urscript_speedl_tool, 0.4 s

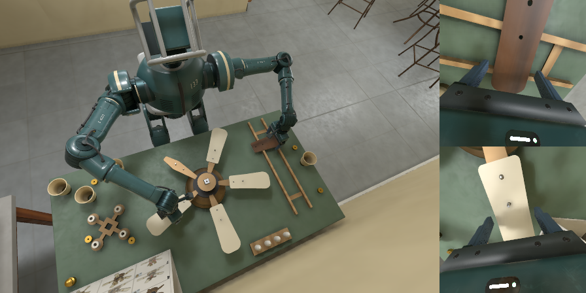R -110 917 115, -5 100 -4, 66 0 -75, 85. L 407 984 522, 0 100 0, -38 0 93, 96. Base. Camera 1024, 10 90 43, 99 -11 0

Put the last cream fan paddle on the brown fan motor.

speedl(in_tool([0.089, -0.015, -0.092, -0.18, 0.60, 0.23]), a=5) # right
rq_move(46) # right
speedl(in_tool([-0.001, 0.000, 0.033, -0.01, 0.00, 0.00]), a=5) # left
rq_move(131) # left
set_base([0.000, 0.000, 0.000])
